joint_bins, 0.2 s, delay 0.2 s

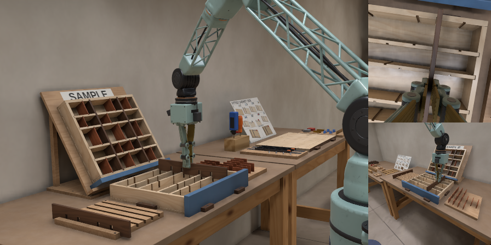R joints 22 46 92 0 43 -23, 819 -312 104, 0 0 -100, 2 -100 0, 8. Torso joints 149. Camera -177 1108 477, 58 -81 -12, -82 -58 -2

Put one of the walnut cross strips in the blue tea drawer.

128 132 129 128 123 128 0 128
